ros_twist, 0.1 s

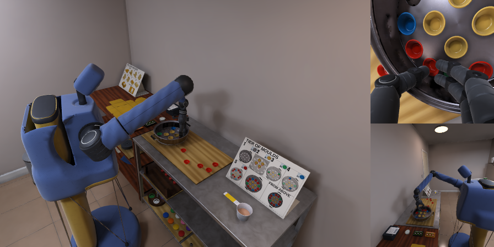R 721 101 62, -14 -20 -97, 55 80 -25, 10, tips 0 -17 176, 15 16 178, -15 15 178. Base. Camera 60 -1252 1093, 39 76 -52, 90 -44 2

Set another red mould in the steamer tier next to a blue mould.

twist: {linear: {x: -0.001, y: -0.007, z: 0.173}, angular: {x: 0.00, y: 0.00, z: 0.00}}
gripper: {position: 0.011}
thumb: {thumb_x: 0.000, thumb_y: 0.000, thumb_z: 0.000}
index: {index_x: 0.000, index_y: 0.000, index_z: 0.000}
middle: {middle_x: 0.000, middle_y: 0.000, middle_z: 0.000}
cmd_vel: {linear: {x: 0.000, y: 0.000}, angular: {z: 0.00}}
